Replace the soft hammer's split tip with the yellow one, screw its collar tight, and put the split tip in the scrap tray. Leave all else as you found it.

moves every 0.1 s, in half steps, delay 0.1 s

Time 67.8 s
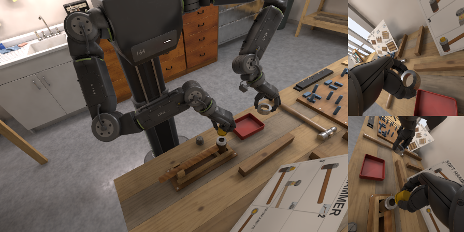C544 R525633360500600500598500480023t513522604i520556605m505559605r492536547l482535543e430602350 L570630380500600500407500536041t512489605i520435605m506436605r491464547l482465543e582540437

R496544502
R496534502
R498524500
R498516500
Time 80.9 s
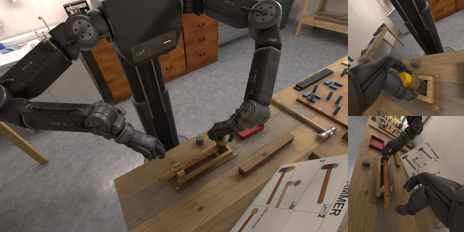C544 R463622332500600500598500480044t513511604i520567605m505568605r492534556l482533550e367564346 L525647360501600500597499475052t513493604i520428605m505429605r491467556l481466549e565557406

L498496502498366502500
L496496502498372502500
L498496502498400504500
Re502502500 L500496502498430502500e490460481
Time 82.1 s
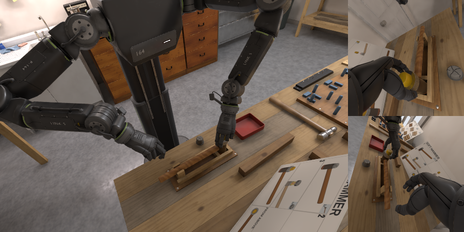C544 R462622332500600500598500480044t513511604i520567605m505568605r492534556l482533550e367564346 L525647360500600500535500594052t513493604i520428605m505429605r491467556l481466549e570545411

L503500510502370500500
L505502509502368500500
L499502506502368500500e443544438
L494502503500370498500e408460368
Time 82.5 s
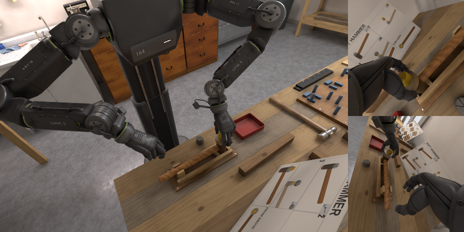C544 R463622332500600500598500480044t513511604i520567605m505568605r492534556l482533550e367564346 L525647360499600501461499592052t513493604i520428605m505429605r491467556l481466549e571564417

L498498498500376496500i499500500e390408346
L504494498497412492500m501501500e409422388
L506490499497452494500i499502500
Li500501500
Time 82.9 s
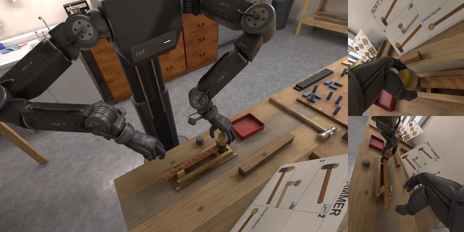C544 R462622332500600500598500480044t513511604i520567605m505568605r492534556l482533550e367564346 L524648360499600500410499543052t513493604i520428605m505428605r491467556l481466549e555556397

Lm500501500
hold
hold
hold
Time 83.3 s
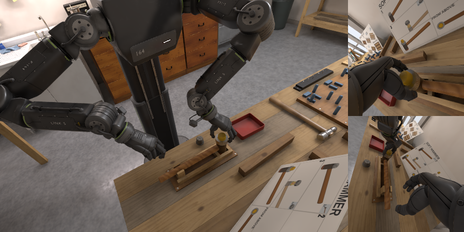C544 R463622332500600500598500480044t513511604i520567605m505568605r492534556l482533550e367564346 L525647360500600500407500536052t513493604i520429605m506429605r491467556l481466549e553554395

L498500500
L498500500
L498500500500500500500
hold
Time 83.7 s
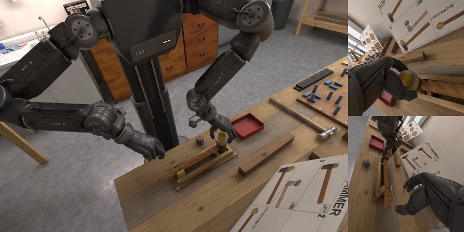C544 R462622332500600500598500480044t513511604i520567605m505568605r492534556l482533550e367564346 L525647360500600500407500536052t513493604i520429605m506429605r491467556l481466549e553554394

L500500502
hold
hold
L500498502500502500500t500494500i500505500m500505500l501501501
L500498502500508500500
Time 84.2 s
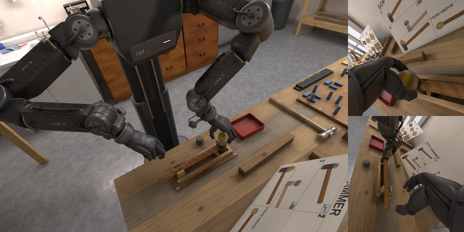C544 R462622332500600500598500480044t513511604i520567605m505568605r492534556l482533550e367564346 L524647360500600500407500536051t513493604i520429605m506429605r491467556l481466549e553554394

L500498502500524500500i500505500m499500500
L500500504500548500500t500496500i500499500m500499500
L500500504500580500500t500493500i500503500m500504500e547498539
L500500504500608502500t501480497i499510499m500512498r500500498l500500498e567498561
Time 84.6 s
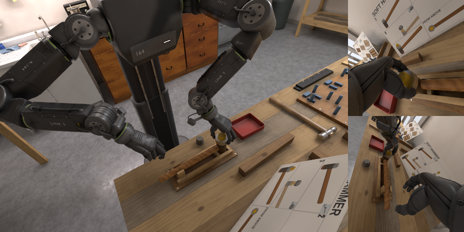C544 R462622332500600500598500480044t513511604i520567605m505568605r492534556l482533550e367564346 L524647359500600500415500553044t513488604i520431606m505430605r491467556l482467550e554553395

L500500504500624502500t502467490i498518497m500518495e585508587
L503498506500630502500t502464487i498518496m500518494r500500497l501500498e582510597
L502498504498632500500i499519496m500519494l501499498
L502498502496632500500t502466488i499517496m500518495r500500497
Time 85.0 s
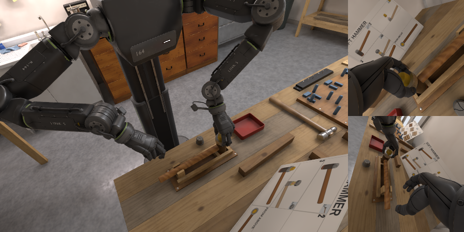C544 R463622332500600500598500480044t513511604i520567605m505568605r492534556l482533550e367564346 L524647360500600502473498596040t514486605i520434605m505432605r491467553l482467548e567553407

L502498502496634502500t501470490i499515497m500516496l500500498e513448511
L502498500498634502500t501474493i498512498m500514497r500500498l500500498
L502498500500634500500t500478495i499509499m500511498r500500498
L502498502500632500500t500481496i499507499m500508498r500500498l500500498
